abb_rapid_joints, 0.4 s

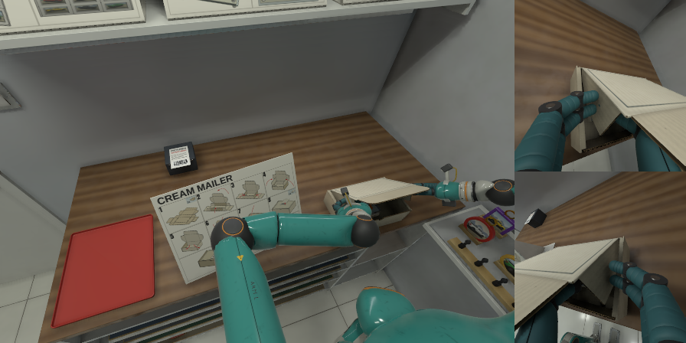R joints 64 115 -81 122 -22 10 -127, 441 -375 964, 65 44 -62, 19 -88 -43, 28, tips 0 -24 146, 12 21 147, -12 21 147. L joints 92 24 -79 112 -150 73 25, 451 -160 964, 63 -46 -62, -21 -88 44, 0, tips 0 6 141, 12 -10 143, -12 -12 145. Torso joints 469. Base. Camera 142 257 1605, 62 -20 -76, -30 -95 1
T_ROB_R: MoveAbsJ [63.5,114.6,-81.4,122.2,-21.8,10.0,-126.6], vmax, fine, tool0;
T_ROB_R: g_MoveTo 28.1;
T_ROB_R: Set_thumb [0.0,-24.3,145.6];
T_ROB_R: Set_index [11.5,20.7,146.7];
T_ROB_R: Set_middle [-11.5,21.0,146.6];
T_ROB_L: MoveAbsJ [92.5,24.0,-79.3,112.0,-150.2,72.7,25.0], vmax, fine, tool0;
T_ROB_L: g_MoveTo 0.4;
T_ROB_L: Set_thumb [0.0,6.4,141.5];
T_ROB_L: Set_index [11.5,-10.2,142.9];
T_ROB_L: Set_middle [-11.5,-11.9,145.5];
Set_torso [468.9];
Set_base [0.0,0.0,0.0];

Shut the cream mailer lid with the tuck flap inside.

T_ROB_R: MoveAbsJ [63.2,120.8,-83.5,123.1,-19.6,17.9,-133.5], vmax, fine, tool0;
T_ROB_R: g_MoveTo 26.7;
T_ROB_R: Set_thumb [0.0,-22.5,145.6];
T_ROB_R: Set_index [11.5,21.1,146.8];
T_ROB_R: Set_middle [-11.5,21.4,146.6];
T_ROB_L: MoveAbsJ [92.0,24.3,-79.4,112.0,-150.4,71.7,24.9], vmax, fine, tool0;
T_ROB_L: g_MoveTo 0.0;
T_ROB_L: Set_thumb [0.0,-18.5,123.5];
T_ROB_L: Set_index [11.5,10.9,132.7];
T_ROB_L: Set_middle [-11.5,-0.7,141.4];
Set_base [0.1,0.1,0.0];
